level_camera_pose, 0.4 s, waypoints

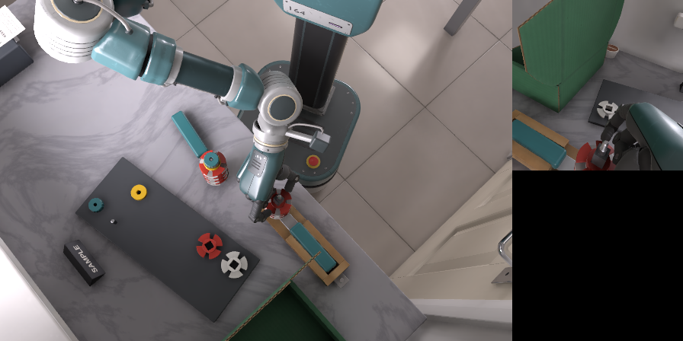R 38 899 173, 34 91 -25, -64 3 -77, 30, tips 16 16 108, 16 77 108, 6 45 63, -10 43 56, -22 42 51. Camera 981, -1 97 25, 100 1 0
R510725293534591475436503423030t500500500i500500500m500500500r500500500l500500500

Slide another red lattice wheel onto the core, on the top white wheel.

R509723293533591475435502424033t499497502i499503502m500500502r500499502l500499501
